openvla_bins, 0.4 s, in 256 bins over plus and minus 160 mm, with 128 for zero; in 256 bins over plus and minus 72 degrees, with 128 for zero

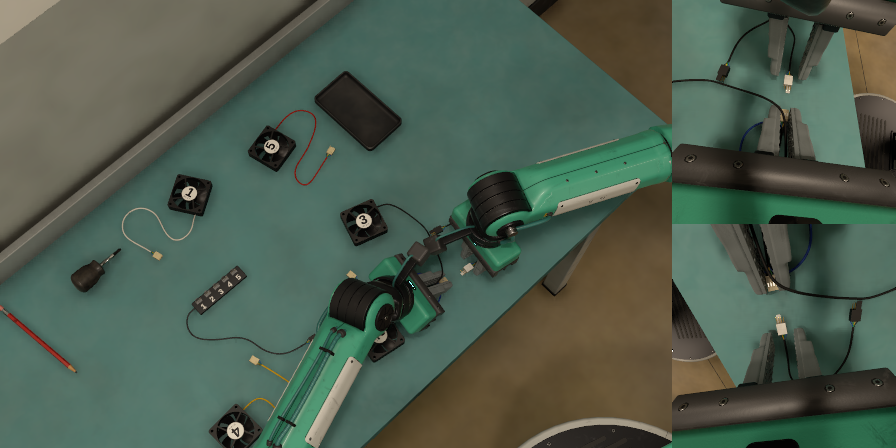R 218 57 1542, -3 41 91, -56 -77 32, 22. L 162 91 1528, 61 -12 78, 56 77 -31, 9. Base. Camera 1489, -4 -36 -93

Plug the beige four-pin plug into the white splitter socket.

128 132 135 128 128 128 52 139 124 137 129 129 128 0 128 128 128
